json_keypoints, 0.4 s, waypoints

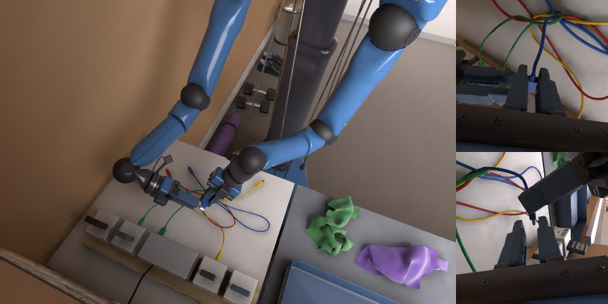R 571 -81 859, -23 84 -50, -7 50 87, 20. L 533 -54 846, 43 -41 -80, -11 86 -50, 16. Base. Camera 841 174 1656, -51 -27 -82, -50 86 3
{"right": {"points": [598.7, -181.3, 919.0, 572.4, -90.8, 842.1, 569.8, -71.1, 876.5]}, "left": {"points": [481.4, -4.5, 942.5, 531.3, -38.3, 837.2, 535.2, -69.0, 854.9]}, "base": [0.0, 0.0, 0.000]}

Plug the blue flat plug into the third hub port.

{"right": {"points": [562.4, -230.7, 961.9, 564.7, -166.1, 858.4, 552.8, -135.0, 886.8]}, "left": {"points": [499.2, -21.6, 943.3, 549.4, -52.3, 838.3, 551.6, -70.4, 846.5]}, "base": [-0.1, 0.0, 0.000]}
